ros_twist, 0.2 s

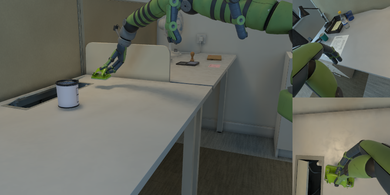R 508 -969 93, 80 -3 -60, -56 -40 -73, 3, tips 15 34 146, 23 53 142, 6 51 145. L 549 -52 311, 0 0 -100, -100 0 0, 118, tips 15 27 141, 23 -110 144, 6 -110 144. Camera 842 362 340, -37 -88 -28, -92 39 0

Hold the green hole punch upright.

right_twist: {linear: {x: -0.002, y: 0.000, z: 0.003}, angular: {x: 0.00, y: 0.00, z: 0.00}}
right_gripper: {position: 0.000}
right_thumb: {thumb_x: 0.000, thumb_y: 0.000, thumb_z: 0.000}
right_index: {index_x: 0.000, index_y: 0.000, index_z: 0.000}
right_middle: {middle_x: 0.000, middle_y: 0.000, middle_z: 0.000}
left_twist: {linear: {x: 0.000, y: 0.000, z: 0.000}, angular: {x: 0.00, y: 0.00, z: 0.00}}
left_gripper: {position: 0.118}
left_thumb: {thumb_x: 0.000, thumb_y: 0.000, thumb_z: 0.000}
left_index: {index_x: 0.000, index_y: 0.000, index_z: 0.000}
left_middle: {middle_x: 0.000, middle_y: 0.000, middle_z: 0.000}
